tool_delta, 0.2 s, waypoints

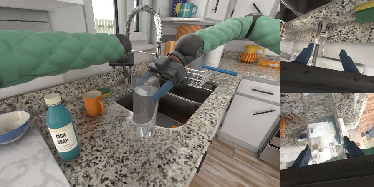R 20 174 347, -68 56 -46, 56 0 -83, 82. L -92 183 656, -9 57 81, -99 0 -11, 70. Camera 365, 1 46 89, 100 -2 0

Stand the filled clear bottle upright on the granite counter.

R481519527490499494478 L500500500
